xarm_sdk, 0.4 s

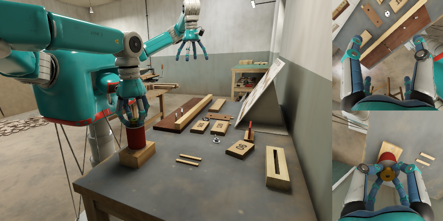R 364 -215 132, -1 1 -100, 88 -47 -1, 32, tips 0 -22 123, 23 0 123, 0 23 123, -23 0 123. L 420 241 291, -1 1 -100, 0 -100 -1, 126, tips 0 73 123, 73 0 123, 0 -73 123, -73 0 123. Base. Camera 660 -649 319, -38 87 -30, 92 38 -5
right.set_servo_cartesian([364.1, -214.7, 132.1, -179.5, -0.1, 62.2])
right.set_gripper_position(216)
right.move_thumb(0.0, -22.3, 122.8)
right.move_index(22.5, 0.0, 122.9)
right.move_middle(0.0, 23.1, 122.6)
right.move_ring(-23.0, 0.0, 122.8)
left.set_servo_cartesian([420.2, 241.2, 291.4, -179.6, 0.4, -0.1])
left.set_gripper_position(850)
left.move_thumb(0.0, 72.7, 123.1)
left.move_index(72.8, 0.0, 123.1)
left.move_middle(0.0, -72.8, 123.1)
left.move_ring(-72.8, 0.0, 123.1)
base.move(0.0, 0.0, 0.0)

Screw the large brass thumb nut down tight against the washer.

right.set_servo_cartesian([364.6, -214.9, 131.8, -179.6, -0.4, 112.6])
right.set_gripper_position(234)
right.move_thumb(0.0, -23.8, 122.8)
right.move_index(23.8, 0.0, 122.9)
right.move_middle(0.0, 23.2, 122.6)
right.move_ring(-23.1, 0.0, 122.7)
left.set_servo_cartesian([420.3, 241.0, 291.3, -179.6, 0.4, -0.1])
base.move(0.1, 0.0, 0.0)
